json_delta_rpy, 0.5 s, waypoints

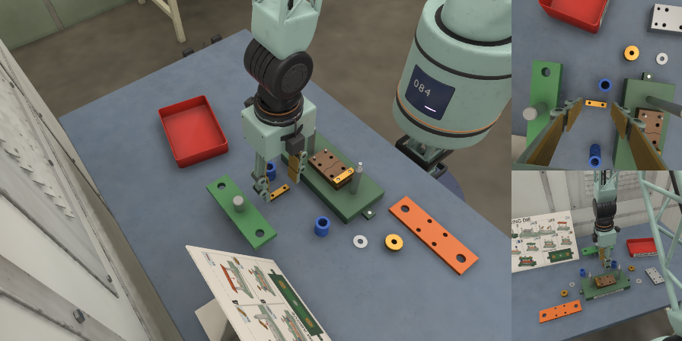R 625 -20 49, 0 0 -100, -100 1 0, 73. Base. Camera 929 376 790, -31 -50 -81, -81 59 -6

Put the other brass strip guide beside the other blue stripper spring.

{"arm": {"position": {"x": -73.2, "y": 48.3, "z": 69.6}, "rotation": {"roll": 0.2, "pitch": 0.1, "yaw": 0.8}}, "base": {"forward": 0.1, "left": -0.1, "turn_left": 0.0}}
